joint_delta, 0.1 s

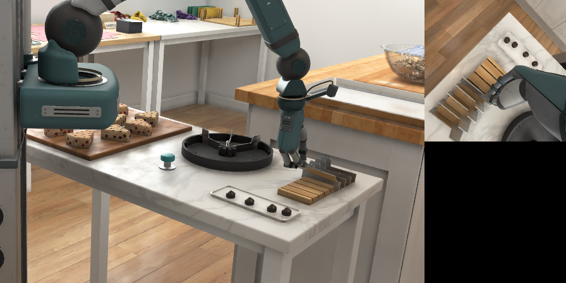R joints 0 42 106 28 140, 589 14 70, 52 39 -76, -56 -52 -65, 0, tips 15 42 123, 23 55 125, 6 54 124. Torso joints 670. Base. Camera 56 -1306 534, 22 93 -30, 98 -21 8

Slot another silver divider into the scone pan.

R498483465597457500t501515494i499492497m500493497 B500500500
